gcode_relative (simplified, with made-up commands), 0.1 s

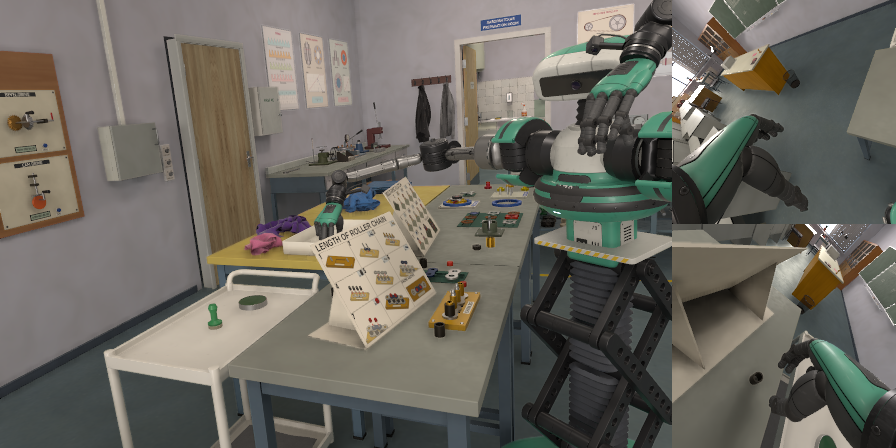R 454 -590 158, -1 1 -100, 83 55 0, 43, tips 15 18 124, 24 76 125, 6 76 125, -10 40 66, -21 39 60. L 387 279 487, 0 0 -100, -100 0 0, 96, tips 15 12 123, 21 -106 124, 4 -106 125, -13 -107 122, -28 -104 102. Base. Camera 1210 811 584, -47 -86 -22, -86 50 -9

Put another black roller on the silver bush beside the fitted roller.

T1 G91 G1 X6.8 Y5.9 Z-20.0 A-0.1 B0.2 C-0.5 S43.4
